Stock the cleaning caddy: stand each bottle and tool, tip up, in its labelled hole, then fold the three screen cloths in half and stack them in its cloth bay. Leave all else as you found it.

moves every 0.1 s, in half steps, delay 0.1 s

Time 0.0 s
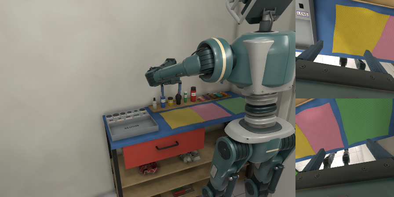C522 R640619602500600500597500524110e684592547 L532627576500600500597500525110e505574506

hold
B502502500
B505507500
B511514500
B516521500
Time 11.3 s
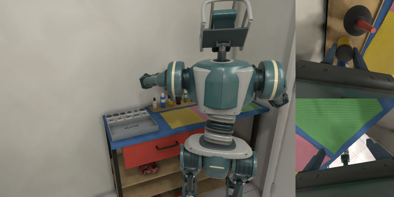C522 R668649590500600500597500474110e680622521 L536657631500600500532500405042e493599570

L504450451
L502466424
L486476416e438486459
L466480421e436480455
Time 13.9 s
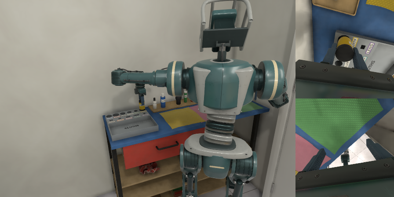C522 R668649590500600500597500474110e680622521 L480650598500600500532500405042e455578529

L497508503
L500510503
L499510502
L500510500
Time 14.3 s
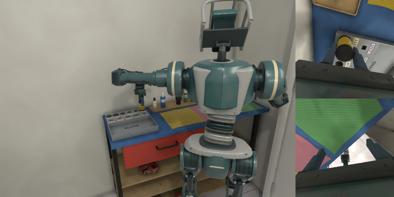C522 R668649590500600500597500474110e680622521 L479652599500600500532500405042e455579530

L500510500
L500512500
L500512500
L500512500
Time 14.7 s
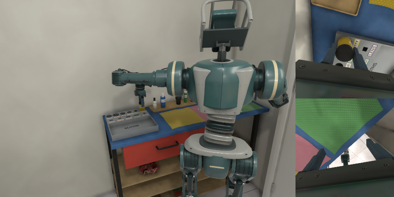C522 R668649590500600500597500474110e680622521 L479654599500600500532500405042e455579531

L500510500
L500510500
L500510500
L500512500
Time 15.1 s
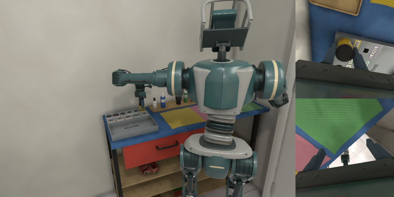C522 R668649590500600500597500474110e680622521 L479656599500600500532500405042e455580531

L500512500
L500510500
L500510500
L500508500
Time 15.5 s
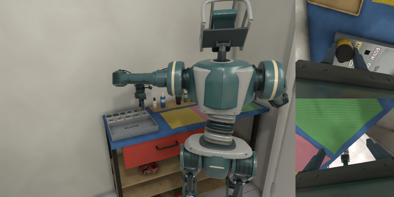C522 R668649590500600500597500474110e680622521 L479659599500600500532500405042e456580532

L500506500
hold
hold
L500500500500500500515
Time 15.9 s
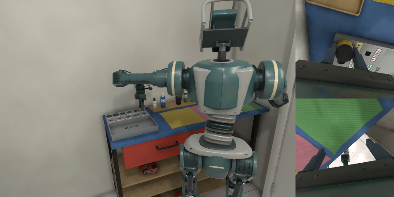C522 R668649590500600500597500474110e680622521 L479660599500600500532500405042e456581532

hold
hold
hold
hold
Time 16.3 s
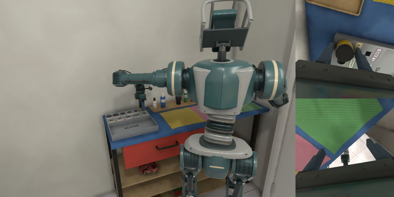C522 R668649590500600500597500474110e680622521 L479660599500600500532500405057e456581532

hold
L500486500
L500468500
L500446500
L506434502500502500500
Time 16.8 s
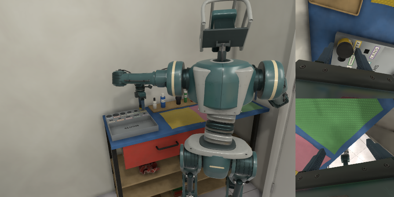C522 R668649590500600500597500474110e680622521 L479656599500600500532500405057e455580531

L523428516
L544432528
L562446541
L573462547
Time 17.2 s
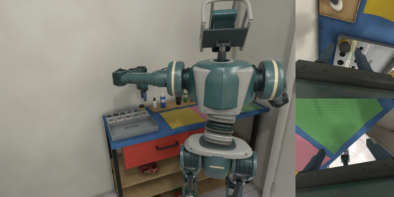C522 R668649590500600500597500474110e680622521 L485641603500600500532500405057e456580533

L579470549e538524570
L579474549
L583476547
L585484544500500500497
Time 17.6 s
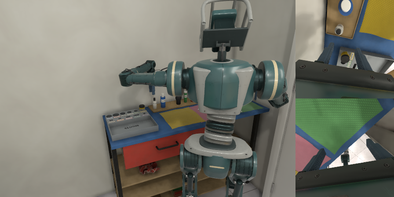C522 R668649590500600500597500474110e680622521 L502635613500600500532500405057e464585546

L587490542
L588494541
L591498538
L591500538
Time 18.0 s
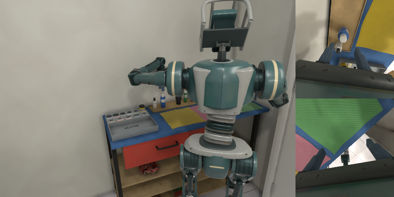C522 R668649590500600500597500474110e680622521 L521632622500600500532499405054e476589560

L592500536
L591500538502500501497
L591500538
L589500536
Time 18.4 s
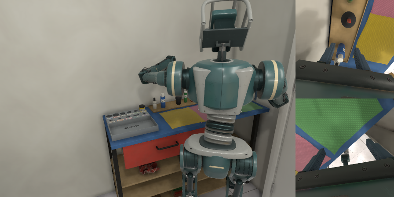C522 R668649590500600500597500474110e680622521 L540633630500600500532500405051e492591572

L590500535501500498500
L590502535
L585516536
L576534531500500500497
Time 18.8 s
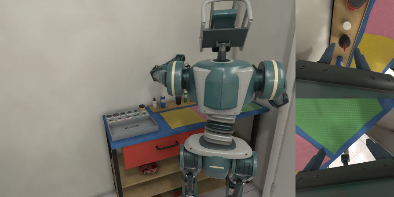C522 R668649590500600500597500474110e680622521 L559633638500600500532500405051e511590579

L549562519
L521582509e528528494
L503584503503500500500e507530495
L499570502
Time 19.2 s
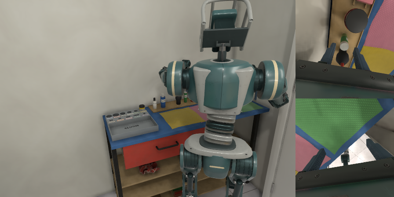C522 R668649590500600500597500474110e680622521 L568647642500600499532499405048e525592580

L500552500
L500534500
L500516500
hold
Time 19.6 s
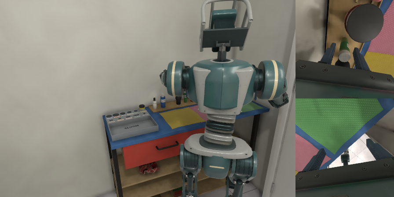C522 R668649590500600500597500474110e680622521 L568657642500600500532500405048e526597579

L500500500
hold
L500500500500500500497
hold
L500500500500500500497
hold
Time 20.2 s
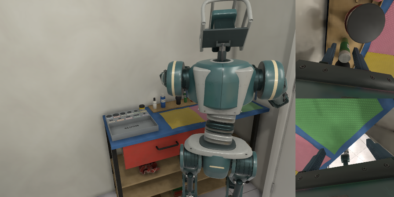C522 R668649590500600500597500474110e680622521 L568657642500600500532500405045e526597579

L500500500500500500497
hold
L500500500500500500497
hold
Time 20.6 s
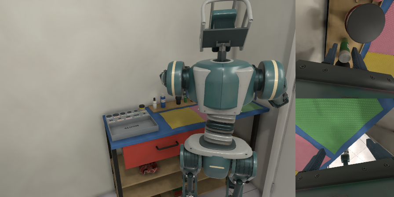C522 R668649590500600500597500474110e680622521 L568657642500600500532500405039e526597579

L500500500500500500497
hold
L500500500500500500497
hold
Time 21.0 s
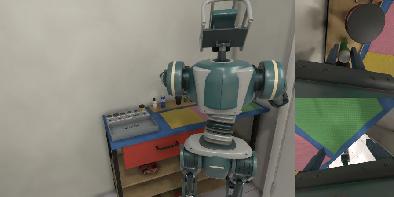C522 R668649590500600500597500474110e680622521 L568657642500600500532500405033e526597579

L500500500500500500497
hold
L500500500500500500497
hold
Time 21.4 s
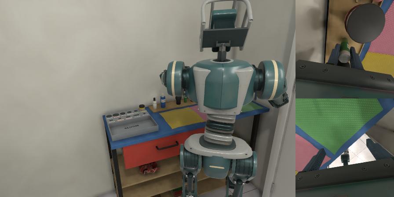C522 R668649590500600500597500474110e680622521 L568657642500600500532500405027e526597579

L500500500500500500497
hold
L500500500500500500497
L500500500500500500497
hold
L500500500500500500497
hold
L500498500
L500486500
L500470497
L502452491
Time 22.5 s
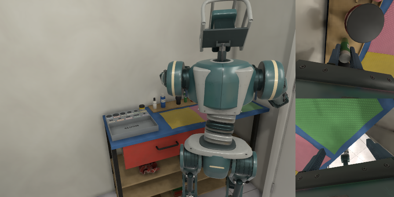C522 R668649590500600500597500474110e680622521 L568656642500600500532500405025e526597579

L504440480498500499500
L505446453
L505460427
L493470414
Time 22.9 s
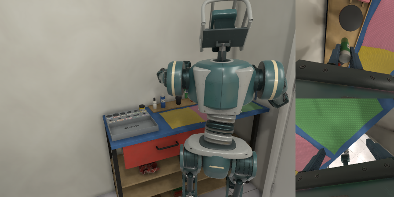C522 R668649590500600500597500474110e680622521 L569645637501600500532500405025e520594579

L473476416e423500484
L446482433e418500477
L424490448e416502470
L412494462e415498464
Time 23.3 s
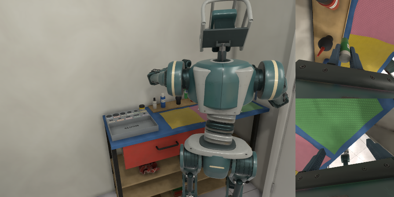C522 R668649590500600500597500474110e680622521 L564639620500600501532501405025e504595576

L408496467e416492460
L409496469
L409496469
L409494472
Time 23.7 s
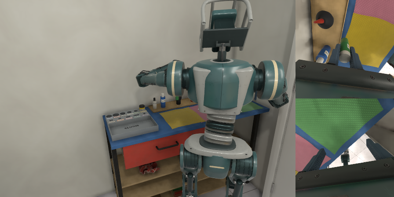C522 R668649590500600500597500474110e680622521 L545638612501600500532500405025e486594567

L409494472
L409496469
L409496469
L410494471
